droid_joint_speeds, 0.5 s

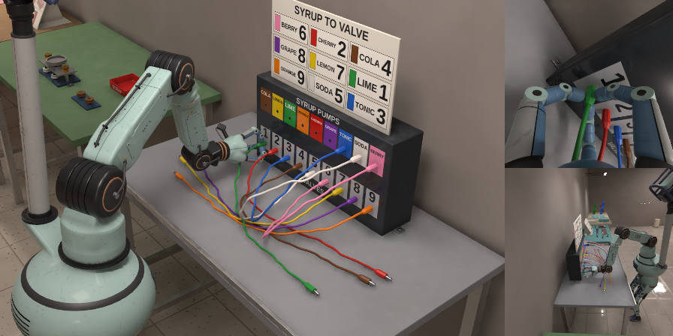R joints -28 57 101 31 -65 49, 656 232 66, 98 0 -21, 10 -87 49, 15, tips 0 -16 132, 15 8 132, -12 7 132. Torso joints 305. Base. Camera -477 -1204 1101, 52 68 -52, 79 -61 0

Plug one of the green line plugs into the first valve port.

[-0.06, -0.23, 0.27, 0.06, -0.04, 0.00, 0.79, 0.000, -0.013, 0.004, 0.008, 0.003, 0.002, -0.013, 0.010, 0.003, 0.000, 0.000, 0.000, 0.000]
